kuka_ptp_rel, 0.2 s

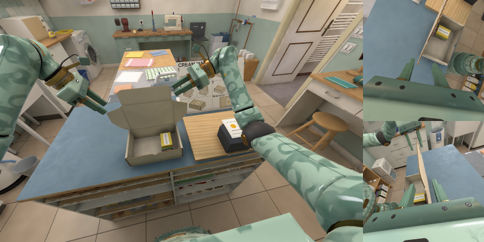R joints 61 13 -13 75 127 -123 -8, 568 -82 264, -2 88 -47, 100 0 -3, 44. L joints 71 34 -35 85 130 -134 12, 551 202 234, 7 -44 -90, -98 -20 2, 44. Torso joints 346. Base. Head -12 46. Camera 143 -16 524, 68 -14 -72, -20 -98 0

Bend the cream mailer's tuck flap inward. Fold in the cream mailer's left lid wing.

R: PTP_REL {A1 -0.73, A2 -2.33, A3 -0.41, A4 -0.77, A5 -3.01, A6 1.71, A7 -1.98}
L: PTP_REL {A1 1.74, A2 -3.73, A3 -1.03, A4 -7.54, A5 1.34, A6 -3.42, A7 -7.98}
